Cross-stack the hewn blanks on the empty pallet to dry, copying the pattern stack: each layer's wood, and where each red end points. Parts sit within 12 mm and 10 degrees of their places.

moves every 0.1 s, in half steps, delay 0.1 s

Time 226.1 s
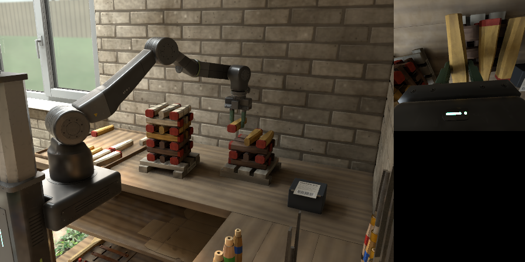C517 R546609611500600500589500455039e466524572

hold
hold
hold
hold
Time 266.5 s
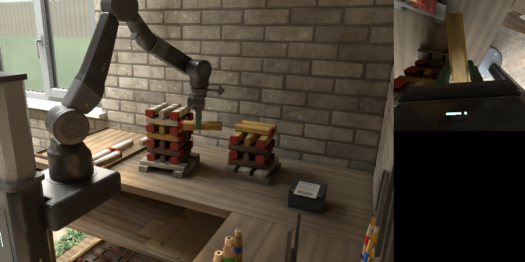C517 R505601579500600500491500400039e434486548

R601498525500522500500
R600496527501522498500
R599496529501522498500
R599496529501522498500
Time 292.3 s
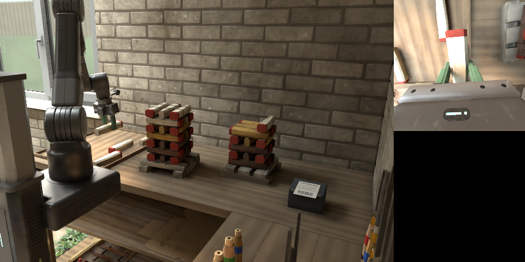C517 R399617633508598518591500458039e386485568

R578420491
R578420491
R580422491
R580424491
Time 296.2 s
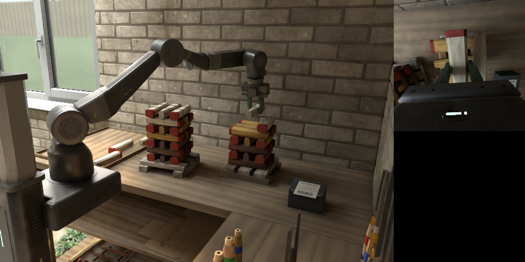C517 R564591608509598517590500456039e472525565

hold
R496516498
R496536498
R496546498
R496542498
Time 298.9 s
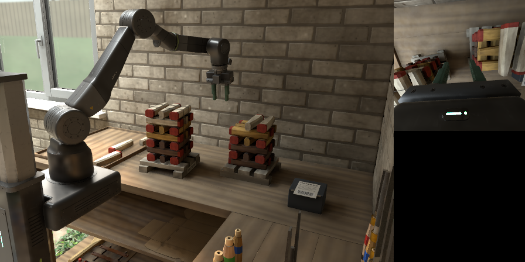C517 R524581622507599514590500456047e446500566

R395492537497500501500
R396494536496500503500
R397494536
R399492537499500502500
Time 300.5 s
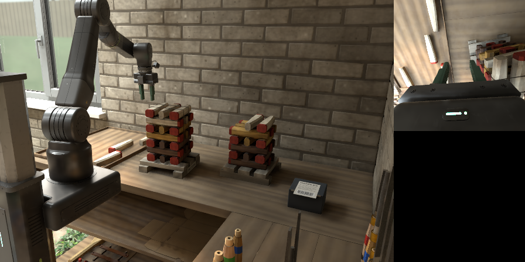C517 R437590655504600506589499455047e404489574

R436582522
R438584521499500502500
R439584519499500502500
R441586520499500502500
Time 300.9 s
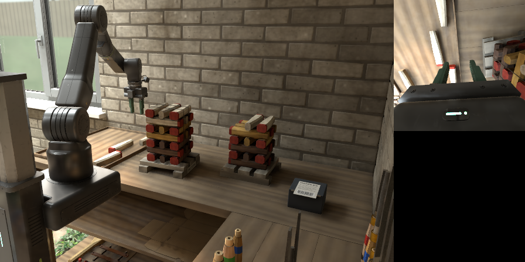C517 R423609660502600503589499455047e399496584

R442586518499500502500
R444586519496500503500
R443584521
R444584519499500502500
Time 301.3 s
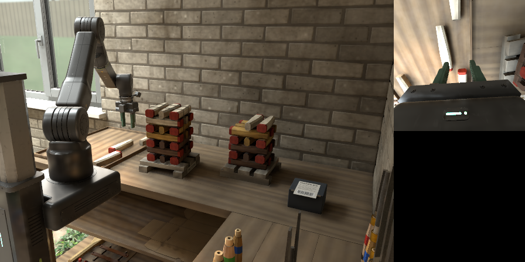C517 R411628665501600501589499455047e394506595

R447578516499500502500
R460562514
R473542509499498502500
R486520502
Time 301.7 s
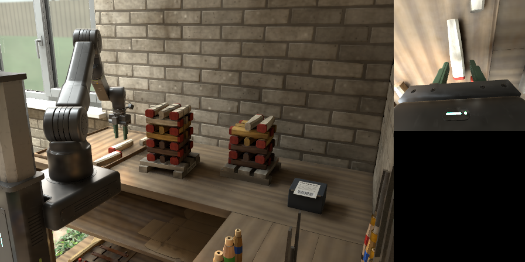C517 R400644669501600500589499455047e388517605

hold
hold
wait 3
R504498497
hold
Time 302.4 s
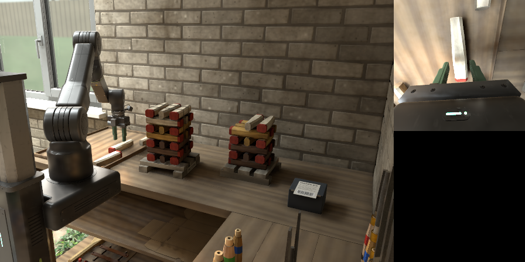C517 R399646669500600500590500456047e387519606

hold
hold
R502516496
R504534497
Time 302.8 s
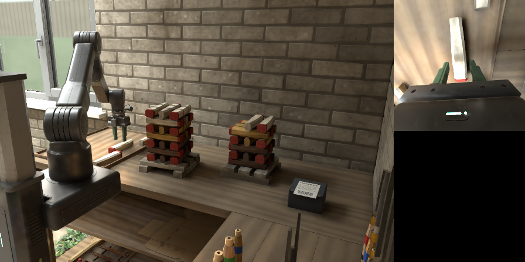C517 R399646669500600500590500456047e387519606

R504544497
R501542498
R499530497
R499516497
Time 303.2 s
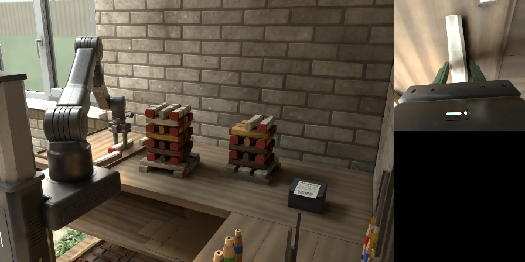C517 R400656669500600500590500456047e387526610

R501506498
hold
R501498498
R502498496500500500479
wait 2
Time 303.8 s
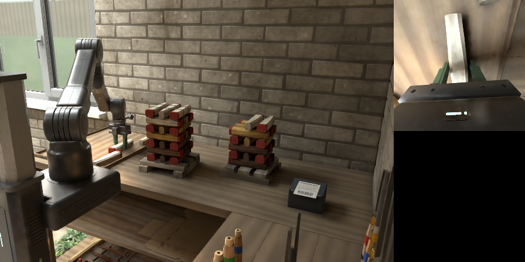C517 R400657669500600500590500456047e387527611

hold
hold
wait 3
R499478497
R501454498
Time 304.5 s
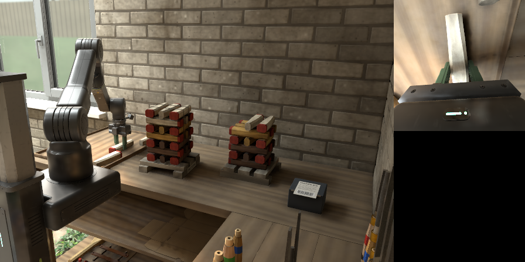C517 R400657669500600500590500456039e387527611

R504424497
R512404495
R527394486
R541396480
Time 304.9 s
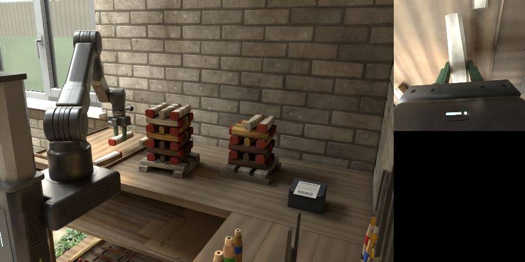C517 R401642668500600500590500456039e388517605

R552402476
R560408474
R565410472
R568412471
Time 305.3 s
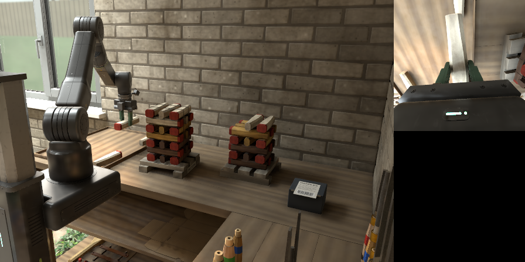C517 R411621664500600500590500456039e394504594

R569414469
R569416469
R569416469
R571418468
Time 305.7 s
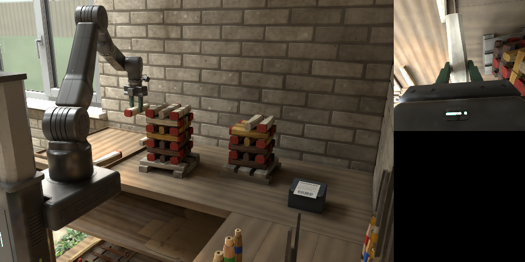C517 R426602658500600500590500456039e401495583

R574420467
R578426465
R585434464
R590446462
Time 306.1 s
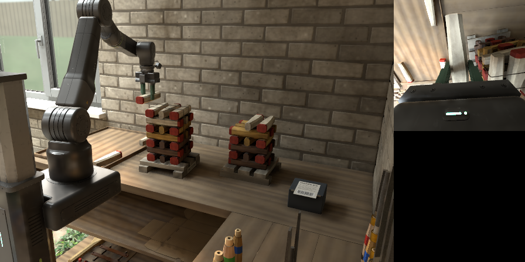C517 R443585651500600500590500456039e407490574

R595464460
R599480457
R603490455
R603496455
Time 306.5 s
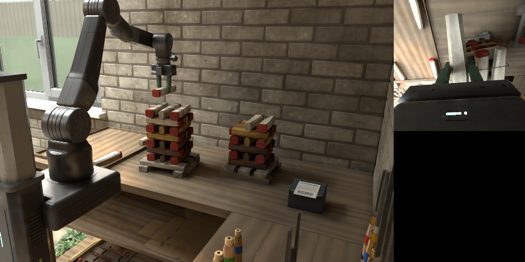C517 R464577642500600500590500456039e415489570

R602500456
R602502456
R602506456
R602510456
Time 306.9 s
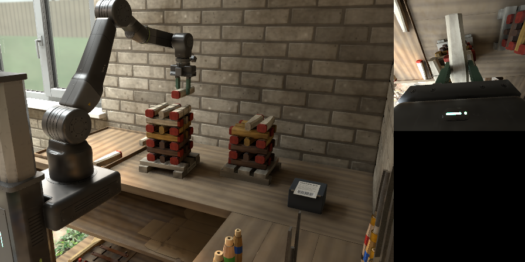C517 R489577632499600500590500456039e429493569

R602512456
R601516458
R599522457
R598524459
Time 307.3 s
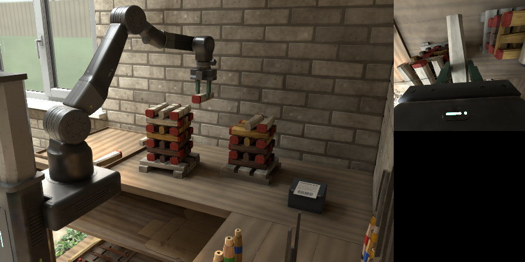C517 R510580624499600500590500456039e439498569

R596526458
R596528458
R595528460
R587524463
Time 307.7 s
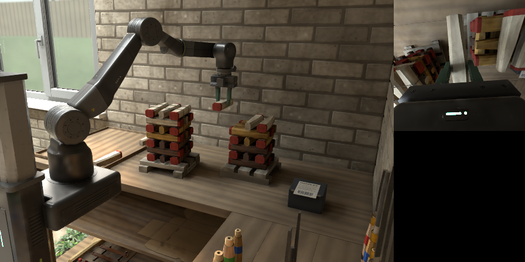C517 R532586615499600500590500456039e453508570

R568518471
R545512480
R521506490
R504500495
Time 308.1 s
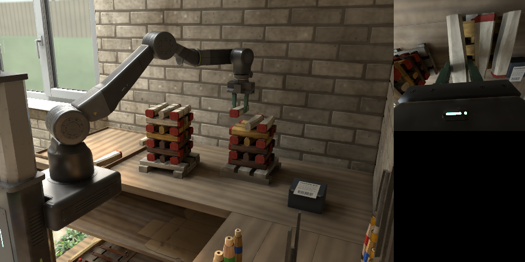C517 R548591609499600500590500456039e465520569

hold
hold
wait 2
R493496501
hold
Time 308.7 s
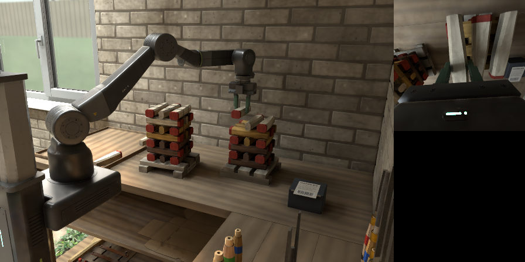C517 R549592608500600500590500456039e465520569

hold
R496498498
hold
R496498498
R496512498504500497500
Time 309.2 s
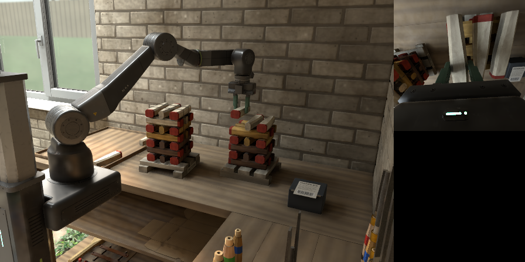C517 R548592609500600500590500456039e465520569

R498528499509502495500
R498536499
R496538498
R496530500
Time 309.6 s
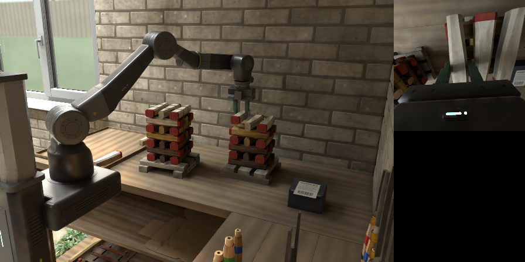C517 R548598608502600504589500455039e465519568

R497518501500498500510
R498506499500500500508
R496500498
hold
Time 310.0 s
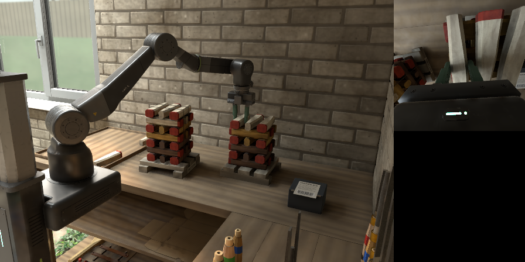C517 R548602609501600503589500455039e465520569

hold
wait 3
R498478499
R496454500
R487434500498500499500
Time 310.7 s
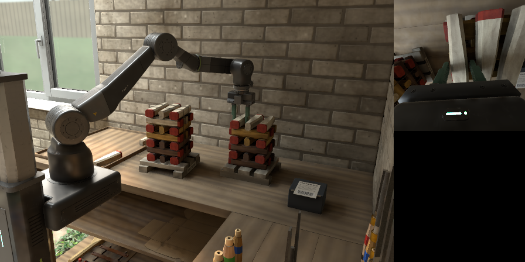C517 R548599609501600503589500455047e465519568

R474424503497500501500
R446430509495500502500
R419448516492500503500
R399464519491500505500
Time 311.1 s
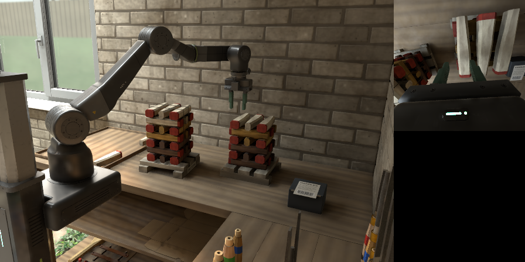C517 R542586610501600501589500455047e460513568

R392474520493500505500
R387482520493500505500
R387486520491500505500
R387488520491500505500
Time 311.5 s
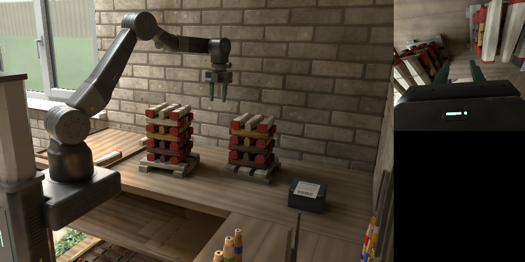C517 R520581614498600495589500455047e445501567

R387490520493500505500
R389492521493500505500
R388492523491502505500
R388492523491502505500
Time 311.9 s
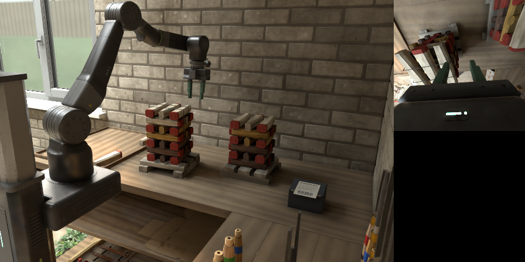C517 R495579619495599489589500455047e431493567

R387492520493500505500
R388494519493500505500
R387496520493500505500
R389500521493500505500
